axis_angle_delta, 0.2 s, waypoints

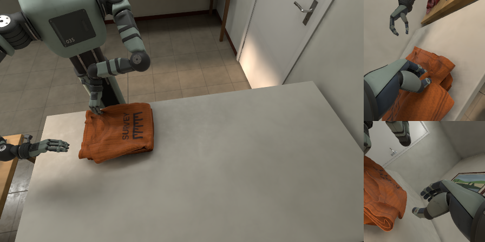R 438 -278 930, 29 65 -70, 29 64 71, 35, tips 13 16 104, 18 63 105, 3 63 105, -11 64 102. L 252 -91 840, 11 -5 -99, -78 61 -12, 0, tips 15 -38 101, 18 -50 105, 2 -48 105, -11 -45 102. Base. Camera 1021 -36 1701, -46 28 -84, 54 84 -2

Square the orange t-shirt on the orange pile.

right position: -0.1 0.0 0.0; gripper: 3.5; thumb: 0.0 0.0 0.0; index: 0.0 0.0 0.0; middle: 0.0 0.0 0.0; ring: 0.0 0.0 0.0
left position: 0.0 0.0 0.3; rotation: -0.12 0.07 -0.99 0.8; gripper: 0.0; thumb: 0.3 -2.8 -1.8; index: -0.2 2.4 -1.2; middle: 0.2 1.1 -0.5; ring: 0.0 0.1 0.0
base: 0.0 0.0 0.0
